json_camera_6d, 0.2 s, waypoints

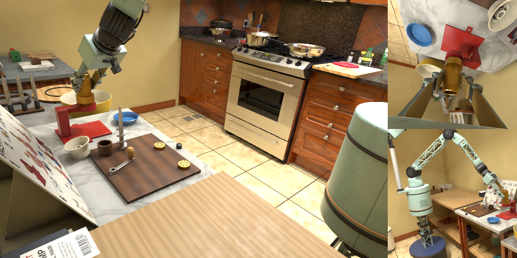R -411 -169 984, -58 42 70, -64 31 -71, 55. Base. Camera 1299, 7 -89 -44
{"arm": {"position": [-0.411, -0.169, 0.984], "rotation": [0.510, 0.856, -0.088, -0.637, 0.307, -0.707], "gripper": 0.055}, "base": [0.000, 0.000, 0.000]}

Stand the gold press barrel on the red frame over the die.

{"arm": {"position": [-0.411, -0.169, 0.984], "rotation": [0.513, 0.853, -0.095, -0.639, 0.306, -0.706], "gripper": 0.078}, "base": [0.000, 0.000, 0.000]}
